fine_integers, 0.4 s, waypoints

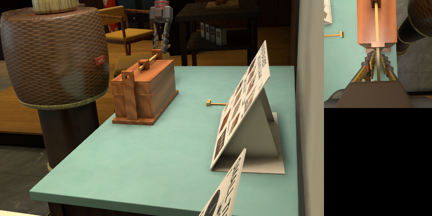R 317 296 971, 4 -36 -93, -99 -13 0, 20. Base. Camera 1029 -1159 1313, -42 84 -35, 90 42 -9
31663,29638,97122,21522,-18935,4022,2000,0,0,0

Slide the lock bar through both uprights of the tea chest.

30153,39922,96985,21510,-18935,4049,2000,-7,1,1
